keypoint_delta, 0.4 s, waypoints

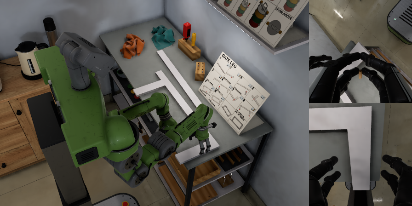R 226 1389 995, 0 100 0, 44 0 -90, 90, tips 18 -53 146, 18 53 147, -18 52 147, -18 -53 147. L 94 1354 983, 31 87 -38, -84 44 32, 0, tips 19 5 146, 18 -7 146, -18 -9 147, -18 9 147. Base. Camera 1463, -1 73 68, 100 1 0

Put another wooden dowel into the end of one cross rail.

R500500500498500504502500496t500500500i500500500m500500500r500500500 L485500423467517538458523522t500496498i500507498m500510495r500489496 B500500500
